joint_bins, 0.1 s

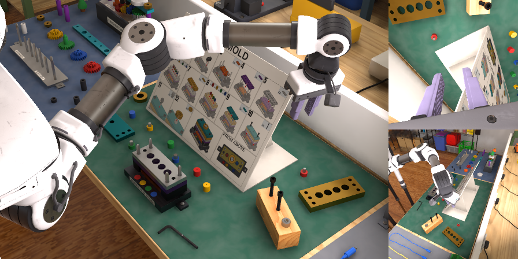R joints -24 112 93 71 79 103 58, 836 -86 1109, 4 23 -97, -97 23 2, 28. Torso joints 672. Base. Camera 55 -710 1861, 47 61 -64, 79 -61 0

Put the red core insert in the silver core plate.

141 126 132 110 132 129 137 65 128 128 128 128
